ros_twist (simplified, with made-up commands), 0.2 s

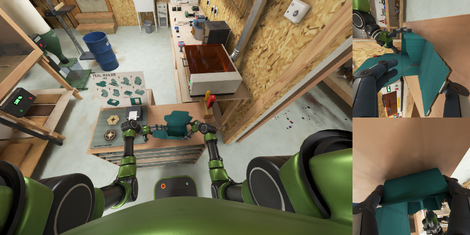R 492 -111 910, 8 64 -77, -97 21 8, 116, tips 0 -66 147, 12 66 147, -12 69 147. L 491 76 960, 13 -92 -38, 0 38 -92, 58, tips 0 40 146, 12 -36 146, -12 -36 147. Base. Camera 99 -7 1761, 52 -5 -85, -9 -100 0

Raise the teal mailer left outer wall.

right_twist: {linear: {x: 0.002, y: 0.000, z: -0.001}, angular: {x: 0.00, y: 0.00, z: 0.00}}
right_gripper: {position: 0.100}
right_thumb: {thumb_x: 0.000, thumb_y: 0.000, thumb_z: 0.000}
right_index: {index_x: 0.000, index_y: 0.000, index_z: 0.000}
right_middle: {middle_x: 0.000, middle_y: 0.000, middle_z: 0.000}
left_twist: {linear: {x: -0.002, y: -0.017, z: 0.012}, angular: {x: -0.85, y: 0.03, z: 0.02}}
left_gripper: {position: 0.030}
left_thumb: {thumb_x: 0.000, thumb_y: -0.049, thumb_z: -0.015}
left_index: {index_x: 0.000, index_y: 0.040, index_z: -0.010}
left_middle: {middle_x: 0.000, middle_y: 0.041, middle_z: -0.006}
cmd_vel: {linear: {x: 0.000, y: 0.000}, angular: {z: 0.00}}
